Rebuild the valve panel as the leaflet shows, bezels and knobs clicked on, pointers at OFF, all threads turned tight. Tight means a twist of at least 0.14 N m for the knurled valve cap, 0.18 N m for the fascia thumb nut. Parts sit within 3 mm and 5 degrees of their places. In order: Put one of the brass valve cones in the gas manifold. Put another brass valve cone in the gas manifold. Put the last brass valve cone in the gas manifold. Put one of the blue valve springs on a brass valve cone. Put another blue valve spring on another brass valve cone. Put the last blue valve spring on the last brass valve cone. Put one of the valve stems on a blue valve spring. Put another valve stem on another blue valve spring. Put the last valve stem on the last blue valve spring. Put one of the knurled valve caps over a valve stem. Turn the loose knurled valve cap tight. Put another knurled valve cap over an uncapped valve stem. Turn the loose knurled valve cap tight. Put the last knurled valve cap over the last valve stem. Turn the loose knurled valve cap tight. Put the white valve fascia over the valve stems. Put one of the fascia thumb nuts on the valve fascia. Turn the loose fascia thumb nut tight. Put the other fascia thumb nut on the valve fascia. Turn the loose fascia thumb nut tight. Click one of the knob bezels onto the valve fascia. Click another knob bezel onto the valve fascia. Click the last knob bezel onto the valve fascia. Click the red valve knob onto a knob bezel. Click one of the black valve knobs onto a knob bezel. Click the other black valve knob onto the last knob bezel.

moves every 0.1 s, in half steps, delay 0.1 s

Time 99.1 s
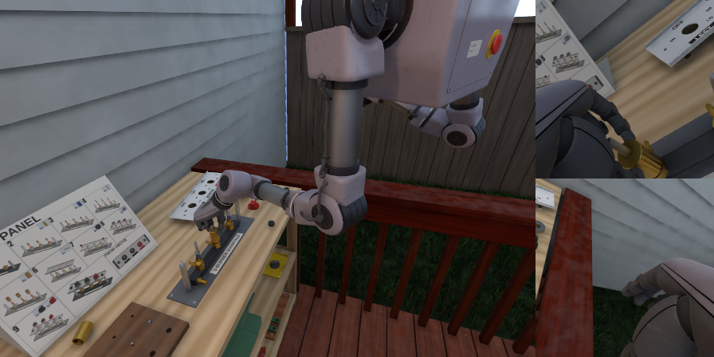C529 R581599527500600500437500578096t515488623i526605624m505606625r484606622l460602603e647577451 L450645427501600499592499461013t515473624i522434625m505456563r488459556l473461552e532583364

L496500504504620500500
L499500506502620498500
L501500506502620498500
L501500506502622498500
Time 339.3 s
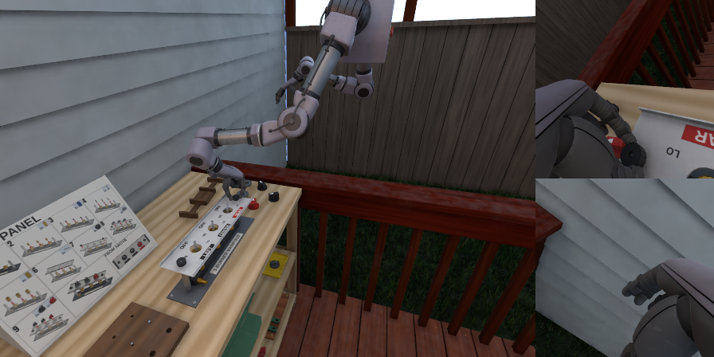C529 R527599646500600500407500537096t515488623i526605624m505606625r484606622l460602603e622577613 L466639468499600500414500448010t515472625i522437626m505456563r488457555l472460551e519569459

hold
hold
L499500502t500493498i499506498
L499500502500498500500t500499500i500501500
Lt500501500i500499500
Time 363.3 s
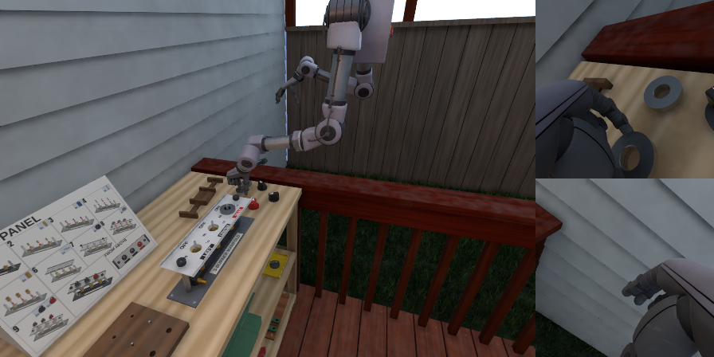C529 R527599646500600500407500537096t515488623i526605624m505606625r484606622l460602603e622577613 L466655515500600500562500422033t514488624i523424626m505456570r489460562l473462556e554583479

L495394481m500500497r500500497l500500498
L491400459m500500497r500499497l500500498
L485428428
L479454405m500500497r500499498l500499498
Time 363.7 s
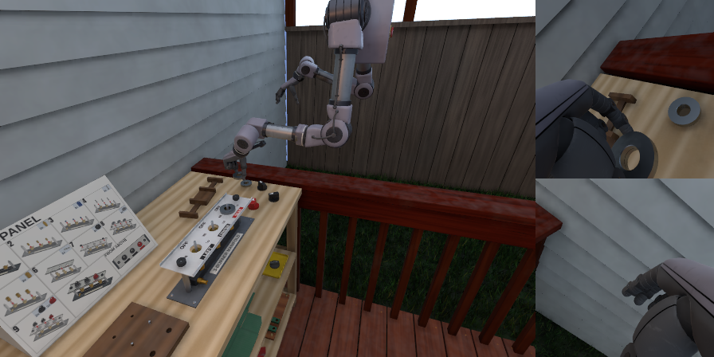C529 R527599646500600500407500537096t515488623i526605624m505606625r484606622l460602603e622577613 L464636507499600500562500422033t514488624i523424626m505456566r488459558l473462554e556582467

L477474390
L474480387
L474484387m500499498r500499499l500499499
L476484388
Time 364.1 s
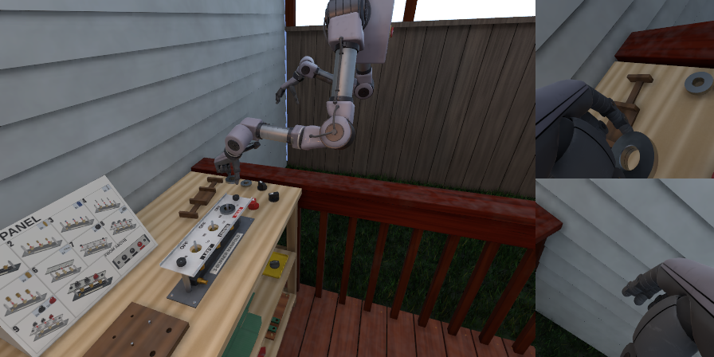C529 R527599646500600500407500537096t515488623i526605624m505606625r484606622l460602603e622577613 L459631485500600500562500422033t514488624i523424626m505456564r488458557l473461552e550572442

L476484386
L476484388r500499499l500499499
L476482388
L476482388
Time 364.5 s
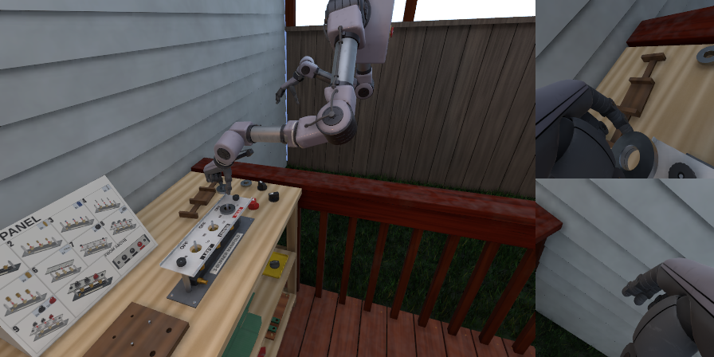C529 R527599646500600500407500537096t515488623i526605624m505606625r484606622l460602603e622577613 L454628461500600500562500422033t514488624i523424626m505455563r488457556l472460551e543555423

L476482388
L476484388
L477488390
L477496395
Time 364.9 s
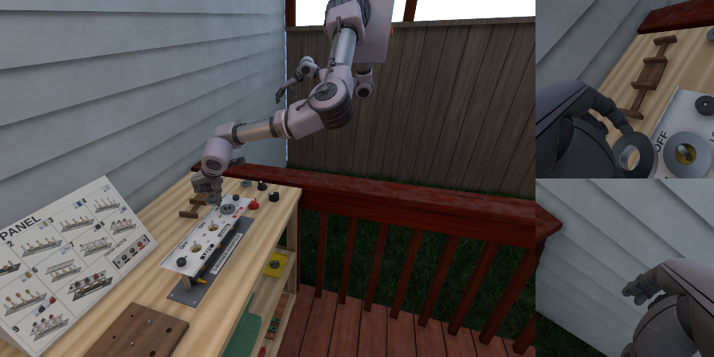C529 R527599646500600500407500537096t515488623i526605624m505606625r484606622l460602603e622577613 L449625438500600500562500422033t514488624i523424626m505455563r488457555l472460551e536542415

L482518425
L492540462
L499538491
L501516498
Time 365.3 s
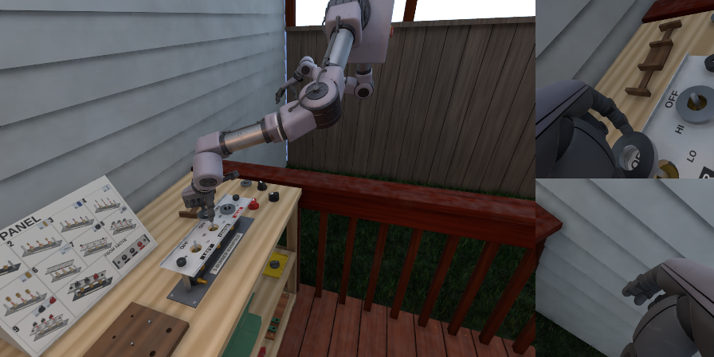C529 R527599646500600500407500537096t515488623i526605624m505606625r484606622l460602603e622577613 L447630428500600501562500422033t514488624i523424626m505455563r488457555l472460551e531546419

hold
hold
L511506500
L520512500
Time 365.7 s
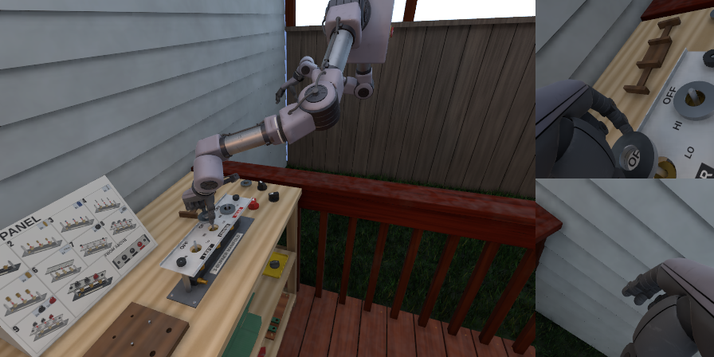C529 R527599646500600500407500537096t515488623i526605624m505606625r484606622l460602603e622577613 L447630428500600500562500422033t514488624i523424626m505455563r488457555l472460551e532546419

L520518498
L512522498
L503526499
L500526500
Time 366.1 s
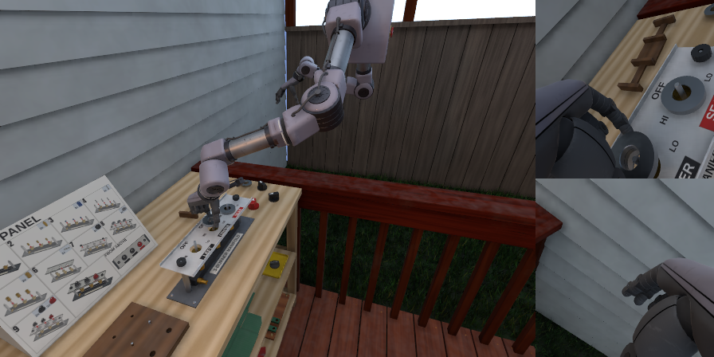C529 R527599646500600500407500537096t515488623i526605624m505606625r484606622l460602603e622577613 L450635427500600500562500422033t514488624i523424626m505455563r488457555l472460551e533548420

L499520502
L500514500
L500510500
L500508500
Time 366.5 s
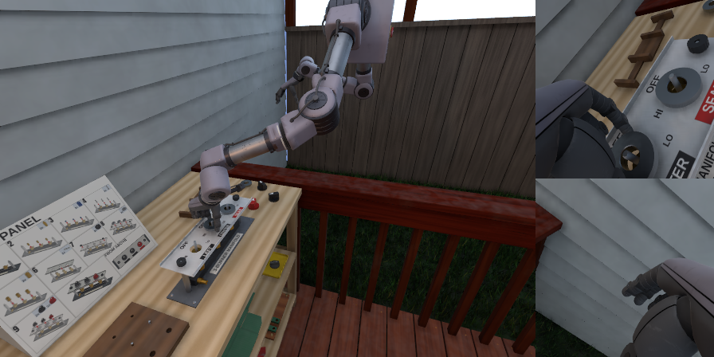C529 R527599646500600500407500537096t515488623i526605624m505606625r484606622l460602603e622577613 L450638427500600500562500422033t514488624i523424626m505455563r488457555l472460551e532550423

L500506500
hold
hold
hold
hold
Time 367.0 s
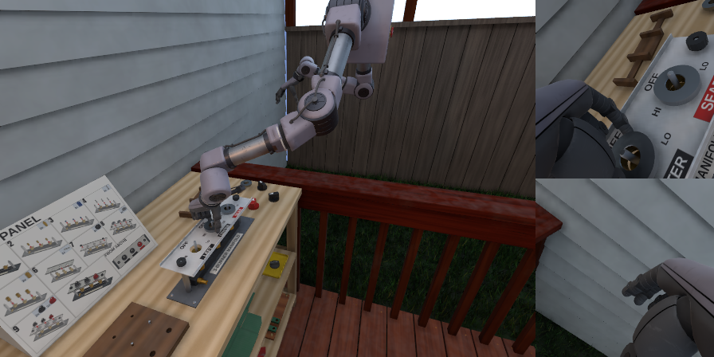C529 R527599646500600500407500537096t515488623i526605624m505606625r484606622l460602603e622577613 L450639427500600500562500422033t515488624i523424626m505455563r488457555l472460551e531551423

hold
L498498499
hold
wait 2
Lt502491499i499509499
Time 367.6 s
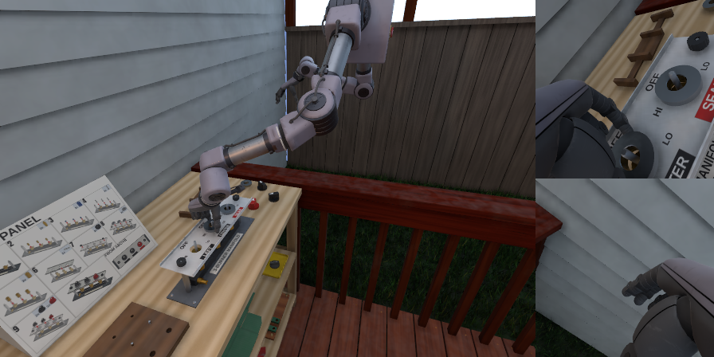C529 R527599646500600500407500537096t515488623i526605624m505606625r484606622l460602603e622577613 L450639427500600500562500422033t515488624i523424626m505455563r488457555l472460551e531551423

L500498500t501497500i500503500
Lt500501500i500499500
hold
Lt500501500
